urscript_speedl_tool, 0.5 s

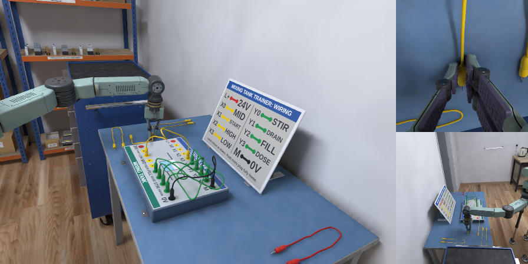R -184 536 1082, -8 99 8, -98 -7 -17, 10. Base. Camera 560, 3 43 90, 100 -6 0

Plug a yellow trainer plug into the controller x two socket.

speedl(in_tool([0.045, -0.010, -0.151, 0.51, 0.43, -0.47]), a=5)
rq_move(255)
set_base([0.000, 0.000, 0.000])
